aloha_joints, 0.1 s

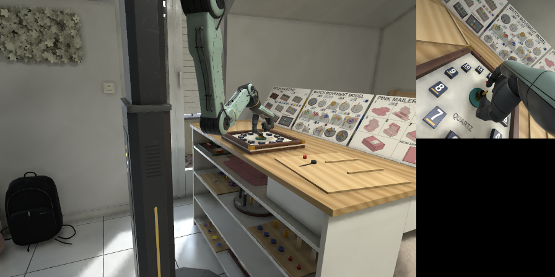R joints -39 7 105 -20 -78 29, 533 301 58, 4 -1 -100, 99 15 4, 19, tips 22 30 129, 23 83 130, 8 52 90, -13 49 79. Torso joints 725. Base. Camera -231 -804 371, 37 90 -25, 93 -38 0
[-0.686, 0.128, 1.826, -0.351, -1.360, 0.501, 0.16, 0.022, 0.030, 0.129, 0.023, 0.083, 0.130, 0.008, 0.052, 0.090, -0.013, 0.049, 0.079, 0.725, 0.000, 0.000, 0.000]

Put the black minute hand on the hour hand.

[-0.664, 0.159, 1.888, -0.321, -1.476, 0.478, 0.16, 0.022, 0.030, 0.128, 0.023, 0.084, 0.130, 0.008, 0.052, 0.090, -0.013, 0.049, 0.079, 0.725, 0.000, 0.000, 0.000]
